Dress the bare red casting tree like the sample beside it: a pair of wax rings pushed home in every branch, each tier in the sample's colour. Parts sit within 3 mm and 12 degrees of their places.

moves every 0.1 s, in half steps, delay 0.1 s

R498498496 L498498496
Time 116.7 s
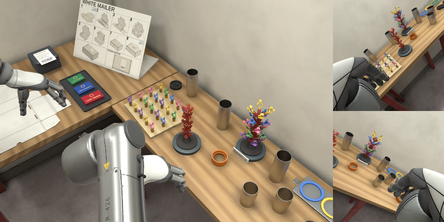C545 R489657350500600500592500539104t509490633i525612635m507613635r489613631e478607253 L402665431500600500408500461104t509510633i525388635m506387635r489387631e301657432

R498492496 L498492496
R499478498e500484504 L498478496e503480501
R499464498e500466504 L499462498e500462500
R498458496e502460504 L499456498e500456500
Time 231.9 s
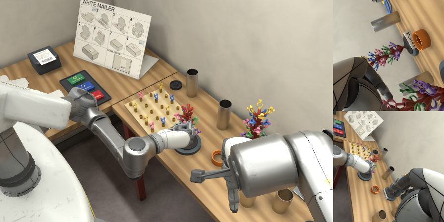C545 R531639344500600500513500599104t509490633i525612635m507613635r489613631e553601237 L514697436526524593403503526007t516466634i516433636m507452570r489454562e419689458

L496492495
hold
L497498499
hold
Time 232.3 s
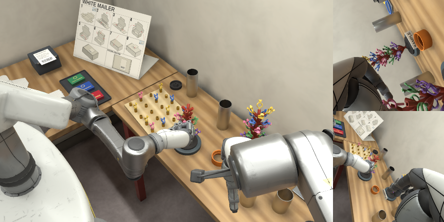C545 R531639344500600500513500599104t509490633i525612635m507613635r489613631e553601237 L514696435526524593403503526007t516466634i516433636m507452570r489454562e419689458

hold
L498500501498502505500
L496502502497502508500
L497502503498502505500
L497502503
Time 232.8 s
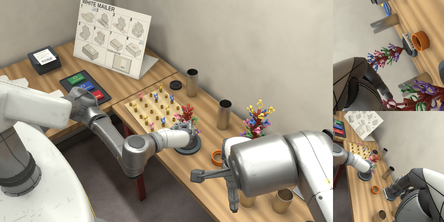C545 R531639344500600500513500599104t509490633i525612635m507613635r489613631e553601237 L514697435526527593404500527007t516466634i516433636m507452570r489454562e419689458

L498504505
L500506504
L499504503
hold
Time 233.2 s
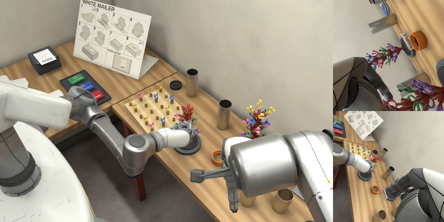C545 R531639344500600500513500599104t509490633i525612635m507613635r489613631e553601237 L514698436526527593404499527007t516466634i516433636m507452570r489454562e418688459

hold
hold
hold
L499504503502500499500
L501510506504500498500
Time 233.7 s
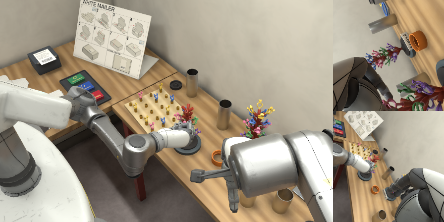C545 R531639344500600500513500599104t509490633i525612635m507613635r489613631e553601237 L514698436526527593404499527007t516466634i516433636m507452570r489454562e418688459

L499510507506500499500
L498508505506500499500
L499504503504500498500
hold
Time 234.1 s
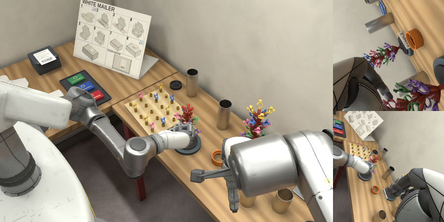C545 R531639344500600500513500599104t509490633i525612635m507613635r489613631e553601237 L514700438526523594404499527007t516466634i516433636m507452570r489454562e417689459

hold
Lt502496499i501505498
Lt500499500i500502500
Lt500501500i500499500
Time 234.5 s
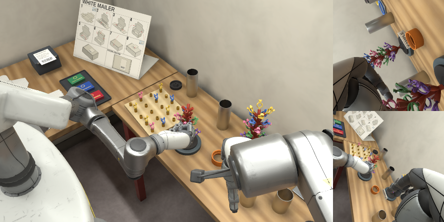C545 R531639344500600500513500599104t509490633i525612635m507613635r489613631e553601237 L514700438526523594404499527008t516467634i517433636m507452570r489454562e417689458

hold
Li500499500
Lt500501500i500499500
Lt499503500i499497500
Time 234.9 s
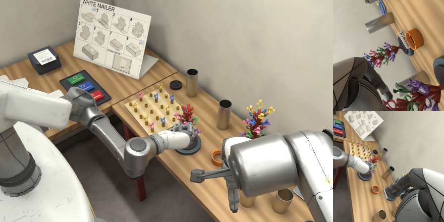C545 R531639344500600500513500599104t509490633i525612635m507613635r489613631e553601237 L514700438526523594404499527010t516468634i516431636m507452570r489454562e417689458

Lt499504500i499497500
Lt500502500i500497500m500500502r500501503
Lm500502504r500501505
L497498497t500499500m500503505r501501506
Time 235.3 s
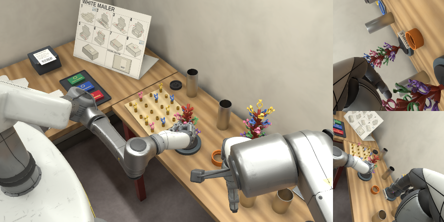C545 R531639344500600500513500599104t509490633i525612635m507613635r489613631e553601237 L514700438526523594404499527015t515471634i516428636m507452571r489455564e417689458

L494492485i500501500m500502505r501501506
L489486470m500500502e518508492
L485484456i500501499m500500502e526512484
L482486453500500504500m500500502r500500501
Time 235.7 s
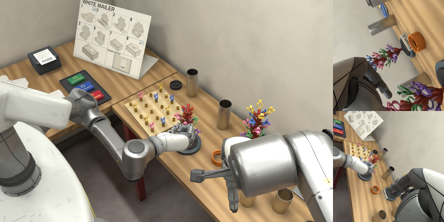C545 R531639344500600500513500599104t509490633i525612635m507613635r489613631e553601237 L513699433527523594404499527013t515470634i516428636m507455576r490456570e419690457

L478504466494498516500
L478524485490496526500m500499502
L474540500486498537500
L470548511483498547500
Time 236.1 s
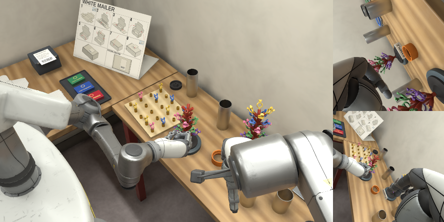C545 R531639343500600500513500599104t509490633i525612635m507613635r489613631e553601237 L509701427522531593405487527013t515470634i517428635m507455578r490456571e422693454

L466548517480500550500m499499501e491486515
L465544524480504548500e484476524
L463538531478508545500m500499501e470468531
L462532538475510542500m500499501
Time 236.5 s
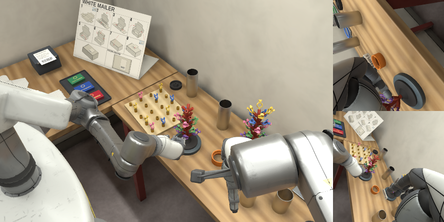C545 R531639343500600500513500599104t509490633i525612635m507613635r489613631e553601237 L501713432509549587415458532013t515470634i517428635m506454579r490456571e420691457

L460522544469514533500
L461514550466516526500
L463506551462516517500
L465498550461516511500
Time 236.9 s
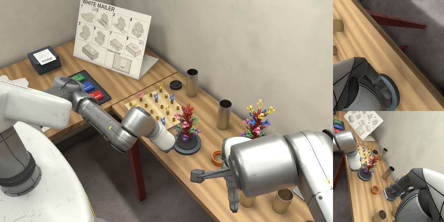C545 R531639344500600500513500599104t509490633i525612635m507613635r489613631e553601237 L493718441504568573431449552014t515470634i517428635m507453580r490456571e408681465

L469492549461516506500
L474490546460514502500
L477488543460512498500
L478486540462510497500
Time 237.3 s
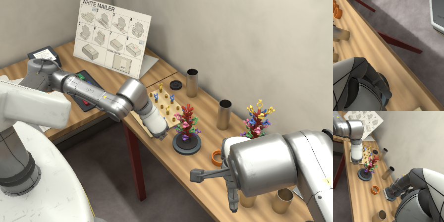C545 R530639344500600500513500599104t509490633i525612635m507613635r489613631e553601237 L488718450508586550440464572014t515470634i517428635m507453580r490456571e390664472

L482486538465510496500
L485484535467508495500
L486486532467506495500
L487488530472506495500
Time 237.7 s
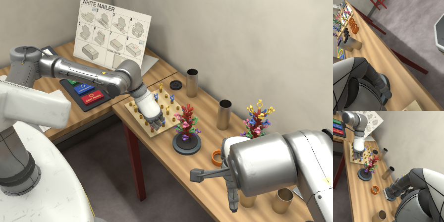C545 R530639344500600500513500599104t509490633i525612635m507613635r489613631e553601237 L484715457514596526445486582014t515470634i517428635m507453580r490456571e381652473

L488490523476506495500
L490492517479504496500
L494502511486502497500
L498512505
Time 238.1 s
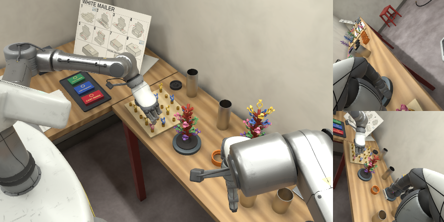C545 R530639344500600500513500599104t509490633i525612635m507613635r489613631e553601237 L483713461518598509448502585014t515470634i517428635m507453580r490456571e378649473

L498510501498502501500
hold
hold
L498520496
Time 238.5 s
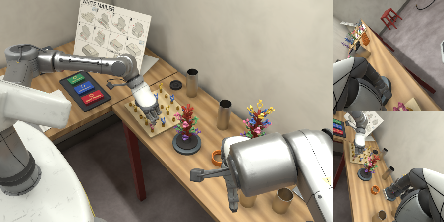C545 R530639344500600500513500599104t509490633i525612635m507613635r489613631e553601237 L482715462518598507449504586014t515470634i517428635m507453580r490456571e378650473

L498542496
L499544498
L499532498
L499516498
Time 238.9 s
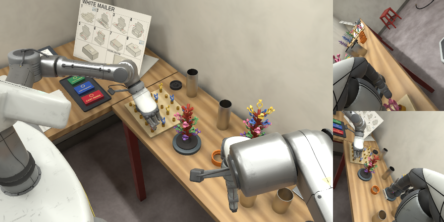C545 R530639344500600500513500599104t509490633i525612635m507613635r489613631e553601237 L482723462518598507449504586014t515470634i517428635m507453580r490456571e379654472

L499504498502498499500
hold
hold
Lt500498500
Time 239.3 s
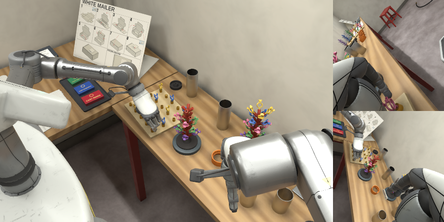C545 R530639344500600500513500599104t509490633i525612635m507613635r489613631e553601237 L483724461518598507448503585014t515470634i517428635m507453580r490456571e379656472

Lt501495500i500504500
Lt501495500
Lt501495500i500504500
Lt500499500i499500500
Lt500496499i500504499m500500499r500500499
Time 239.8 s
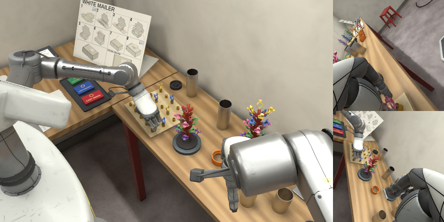C545 R530639344500600500513500599104t509490633i525612635m507613635r489613631e553601237 L483724462518598507448503585008t516466635i517431635m507453580r490456571e379656472

L499496498t500494498i501507498m500500496r500500497
L499480498t500494498
L499460498t500493498i501507498m500500497r500500497
L499436498501500502500t500493498m500500497r500500497
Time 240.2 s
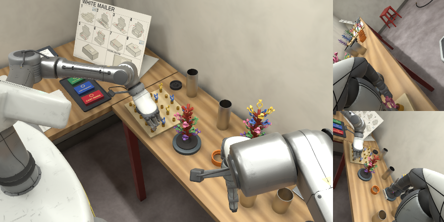C545 R530639344500600500513500599104t509490633i525612635m507613635r489613631e553601237 L483723461518598507448503585007t516465634i517432635m507453577r490456569e378655472

L502414499502496504500t500493498m500500497r500500497
L512398501507490506500t500493498m500500497r500500497e507442512
L519390505512484508500t500493499m500500497r500499497
L524390505514478511500t500493499m500500497
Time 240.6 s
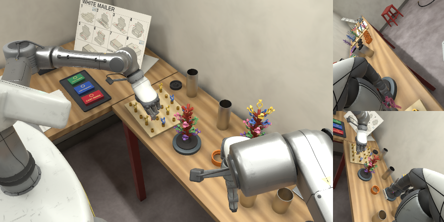C545 R530639344500600500513500599104t509490633i525612635m507613635r489613631e553601237 L484706462516598511445500583007t516465634i517432635m507453573r490456565e378645474

L528392505515474513500t500493498m500499497
L533396505517470514500t500493498r499499499
L535398504517468514500
L538400503517466514500
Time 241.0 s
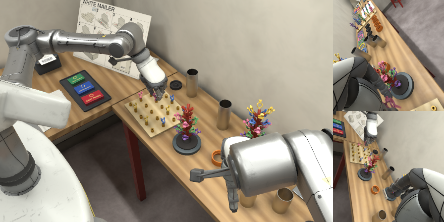C545 R530639344500600500513500599104t509490633i525612635m507613635r489613631e553601237 L489683464503597524431485571007t516465634i517432635m507452570r489455563e386635476

L542400501516462517500
L545402502516458517500t500493498
L548406501516456517500t500493498
L551412497516454517500t500493498
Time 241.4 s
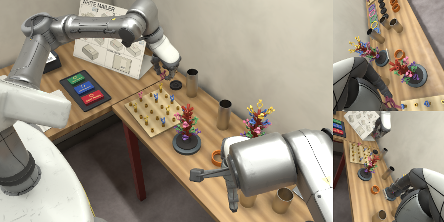C545 R530639344500600500513500599104t509490633i525612635m507613635r489613631e553601237 L497662465483593533417469546007t516465634i517432635m507452570r489455562e403626478

L553418496516450517500t500493498
L554428494515446515500t500493498e609440474
L557440490515444513500t500493498e596424465
L555456487517444508500t500493498e586410456
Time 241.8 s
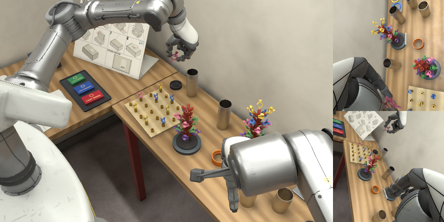C545 R531639344500600500513500599104t509490633i525612635m507613635r489613631e553601237 L508644465459586532411455510007t516465634i517432635m507452570r489455562e426614475

L554472483518444505500t500493498e574412450
L552490479520444500500t500493498e569424448
L549508478523446497500t500493498e571444447
L545530474526450495500t500493498e569460448
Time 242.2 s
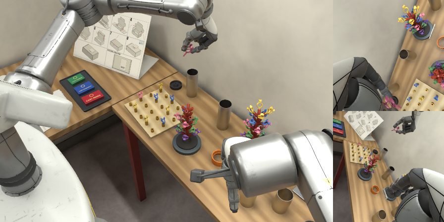C545 R531639343500600500513500599104t509490633i525612635m507613635r489613631e553601237 L520637461444580521419452467007t516465634i517432635m507452570r489455562e443596465

L540548472529454496500t500493498e570472445
L534562468531458495500t500493498e573480442
L529572466531462497500t500493498e576492438
L523584464534466498500t500493498e581500432
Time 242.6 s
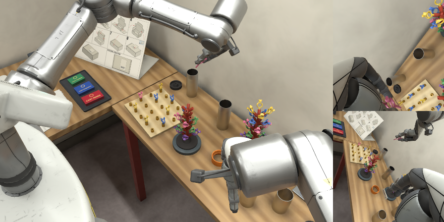C545 R531639343500600500513500599104t509490633i525612635m507613635r489613631e553601237 L529646455439577516437464431007t516465634i517432635m507452570r489455562e457588453

L521596463535468500500t500493498e590512421
L514604463536470502500t499493498e592534420
L509610466535474504500t499493498e588552418
L500612470533480505500t499493498e579564422
